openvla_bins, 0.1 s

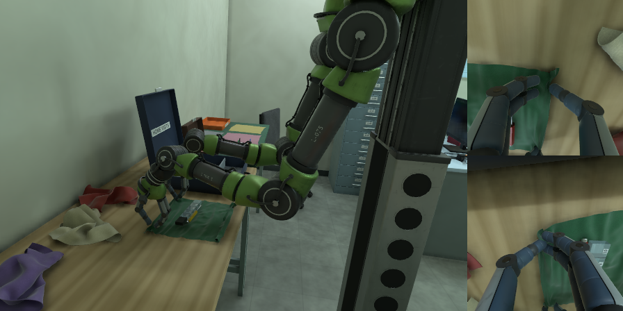R -218 154 1126, -4 95 31, 98 9 -16, 0, tips 0 -6 145, 12 3 147, -12 2 147. L -258 212 938, -5 95 31, -98 -10 15, 14, tips 0 15 144, 12 -16 145, -12 -16 145. Base. Camera 1356, 5 -95 -31

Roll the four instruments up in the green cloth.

128 128 128 128 128 128 0 128 128 128 128 128 128 128 128 128 128 130 128 128 128 128 46 128 128 128 128 128 128 128 128 128 128 128 128
